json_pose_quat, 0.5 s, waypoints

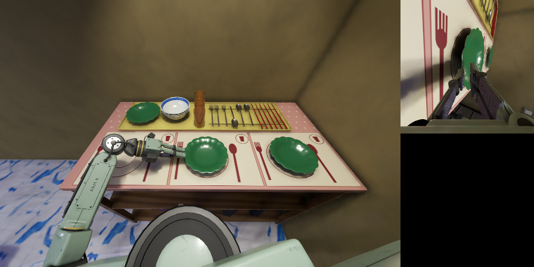R 572 -15 51, -6 -89 -45, -3 -45 89, 12. Base. Head -14 47. Camera 233 -19 533, 66 -16 -73, -24 -97 0
{"arm": {"position": [0.572, -0.015, 0.051], "rotation": [0.524, 0.851, -0.031, -0.017], "gripper": 0.012}, "base": [0.000, 0.000, 0.000], "head": [-0.245, 0.821]}

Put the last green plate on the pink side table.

{"arm": {"position": [0.629, 0.043, 0.079], "rotation": [0.515, 0.850, 0.095, 0.057]}, "head": [-0.246, 0.821]}
